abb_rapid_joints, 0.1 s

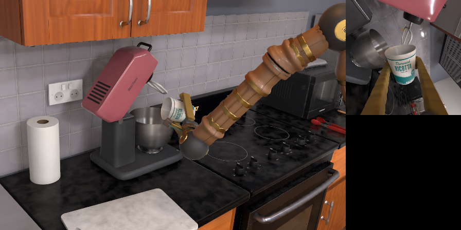R joints -31 20 124 70 -77 74, 833 140 263, 81 -59 0, -18 -24 95, 86. Camera -183 1186 806, 66 -66 -36, -68 -73 8
MoveAbsJ [-30.5,19.9,124.4,70.4,-76.6,74.0], vmax, fine, tool0;
g_MoveTo 85.8;

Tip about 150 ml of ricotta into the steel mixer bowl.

MoveAbsJ [-30.5,20.5,123.5,70.2,-77.6,69.9], vmax, fine, tool0;
g_MoveTo 76.1;
